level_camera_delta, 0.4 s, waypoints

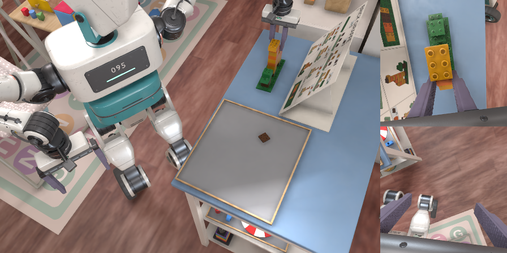R -405 839 415, 0 100 0, -86 0 -50, 128. L 240 938 997, 0 100 0, -89 0 45, 30. Camera 1829, -9 82 56, 99 11 0

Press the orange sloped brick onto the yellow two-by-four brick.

R500500500 L498504494500500500470
